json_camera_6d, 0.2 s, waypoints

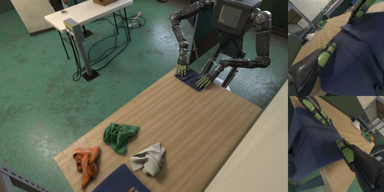R 345 -221 1572, 3 76 65, -16 64 -75, 26, tips 56 104 75, 27 143 97, 4 146 110, -18 145 97, -40 123 85. L 508 -97 1480, -12 73 67, 85 -27 45, 30, tips 56 -104 74, 27 -144 97, 4 -154 100, -18 -145 97, -40 -123 85. Base. Camera 1849, -5 -65 -76
{"right": {"position": [0.345, -0.221, 1.572], "rotation": [0.988, 0.080, -0.136, -0.155, 0.643, -0.750], "gripper": 0.026, "thumb": [0.056, 0.104, 0.075], "index": [0.027, 0.143, 0.097], "middle": [0.004, 0.146, 0.110], "ring": [-0.018, 0.145, 0.097], "little": [-0.040, 0.123, 0.085]}, "left": {"position": [0.508, -0.097, 1.480], "rotation": [-0.509, -0.627, 0.590, 0.853, -0.272, 0.446], "gripper": 0.030, "thumb": [0.056, -0.104, 0.074], "index": [0.027, -0.144, 0.097], "middle": [0.004, -0.154, 0.100], "ring": [-0.018, -0.145, 0.097], "little": [-0.040, -0.123, 0.085]}, "base": [0.000, 0.000, 0.000]}

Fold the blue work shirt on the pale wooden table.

{"right": {"position": [0.356, -0.224, 1.567], "rotation": [0.957, 0.187, -0.222, -0.290, 0.630, -0.720], "gripper": 0.026, "thumb": [0.056, 0.104, 0.075], "index": [0.027, 0.144, 0.096], "middle": [0.004, 0.148, 0.107], "ring": [-0.018, 0.145, 0.098], "little": [-0.040, 0.123, 0.086]}, "left": {"position": [0.510, -0.095, 1.483], "rotation": [-0.508, -0.628, 0.590, 0.855, -0.288, 0.431], "gripper": 0.028, "thumb": [0.056, -0.104, 0.075], "index": [0.027, -0.143, 0.097], "middle": [0.004, -0.151, 0.105], "ring": [-0.018, -0.145, 0.098], "little": [-0.040, -0.123, 0.085]}, "base": [0.000, 0.000, 0.000]}
